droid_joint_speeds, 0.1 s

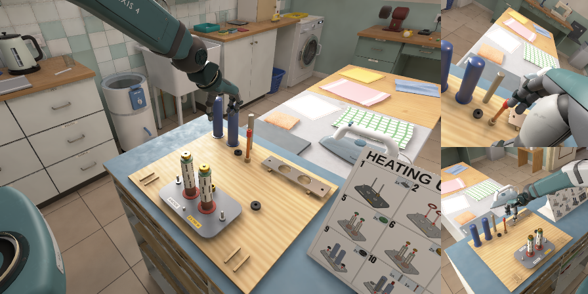R joints -4 21 107 14 19, 638 65 243, 3 20 -98, 98 -19 -1, 52, tips 15 13 125, 24 80 125, 6 80 126. Torso joints 709. Base. Camera 204 -392 592, 55 58 -60, 72 -69 -2

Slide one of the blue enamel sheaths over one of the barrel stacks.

[-0.17, 0.58, -0.91, 0.39, -0.45, 0.46, 0.000, 0.000, 0.000, 0.000, 0.000, 0.000, 0.000, 0.000, 0.000, 0.000, 0.000, 0.000, 0.00]
